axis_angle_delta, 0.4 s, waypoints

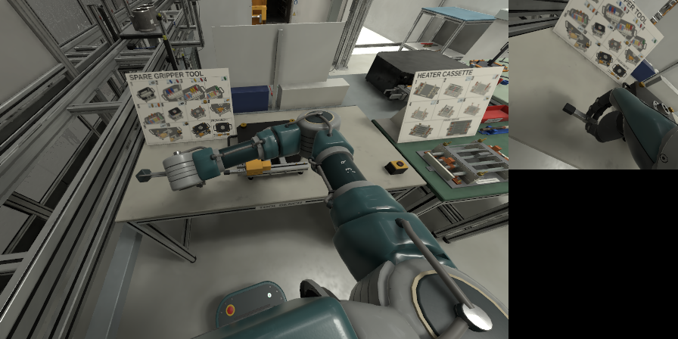R 495 60 928, 1 2 -100, 99 -17 1, 7, tips 15 36 124, 23 58 126, 6 58 125, -10 41 57, -22 41 52. Base. Head -17 52. Camera 126 -23 1422, 59 -18 -79, -29 -96 0

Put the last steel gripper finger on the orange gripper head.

position: 2.0 -7.3 3.1; rotation: 0.09 0.06 0.99 0.7; gripper: 0.0; thumb: 0.2 2.0 -0.8; index: -0.2 -1.0 -0.4; middle: 0.0 -0.7 -0.3; ring: -0.1 0.1 -0.1; little: 0.0 0.0 0.0
base: 0.0 0.0 0.0
